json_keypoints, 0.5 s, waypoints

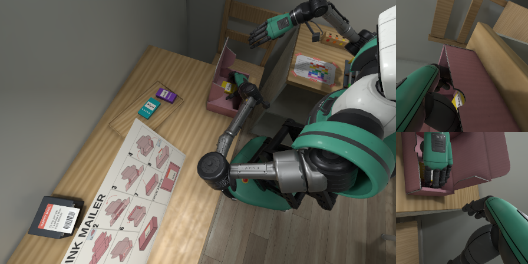R 460 -207 969, 42 -15 -89, 39 92 3, 96, tips 15 -13 123, 21 105 124, 4 107 125, -13 107 121, -28 104 103. L 456 -13 821, 52 13 -84, -37 93 -9, 90, tips 15 6 124, 21 -99 126, 4 -99 125, -13 -99 122, -28 -98 105. Base. Camera 238 504 1570, 23 -29 -93, -75 -66 2
{"right": {"points": [409.7, -188.8, 1076.5, 437.8, -260.2, 967.5, 482.6, -153.2, 970.7], "thumb": [15.2, -12.6, 122.9], "index": [21.2, 105.3, 124.4], "middle": [4.1, 106.6, 125.4], "ring": [-12.6, 106.7, 121.1], "little": [-27.9, 103.6, 102.6]}, "left": {"points": [393.8, -28.9, 922.2, 436.1, 37.3, 816.2, 476.5, -64.3, 825.7], "thumb": [15.0, 5.9, 124.5], "index": [20.7, -98.5, 125.7], "middle": [3.7, -99.4, 125.0], "ring": [-12.7, -98.9, 121.8], "little": [-27.6, -97.8, 105.4]}, "base": [0.0, 0.0, 0.000]}

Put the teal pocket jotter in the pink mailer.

{"right": {"points": [409.7, -188.7, 1076.5, 437.8, -260.2, 967.5, 482.5, -153.2, 970.7], "thumb": [15.7, -12.3, 122.7], "index": [21.5, 104.7, 124.6], "middle": [4.1, 106.8, 125.4], "ring": [-12.6, 106.8, 121.1], "little": [-28.1, 104.9, 102.3]}, "left": {"points": [379.1, -33.5, 970.9, 421.7, 32.1, 864.9, 461.6, -68.4, 874.4], "thumb": [14.7, 5.5, 124.3], "index": [20.7, -99.3, 125.7], "middle": [3.7, -98.4, 125.0], "ring": [-12.6, -99.1, 121.8], "little": [-27.8, -97.0, 105.8]}, "base": [0.1, 0.0, 0.000]}
